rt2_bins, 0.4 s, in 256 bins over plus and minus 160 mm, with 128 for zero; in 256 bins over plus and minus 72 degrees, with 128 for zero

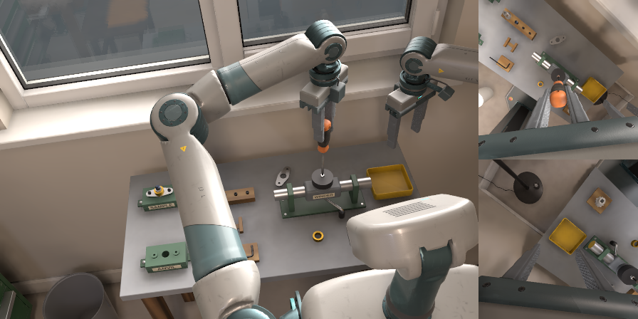R 641 -217 182, 0 0 -100, -50 87 0, 80. L 584 13 299, 0 0 -100, 72 -69 0, 31. Base. Camera -235 191 1151, 67 3 -74, -8 -99 -11

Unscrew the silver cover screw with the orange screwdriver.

0 128 128 128 128 128 128 97 128 128 128 128 127 209 212 128 128 128
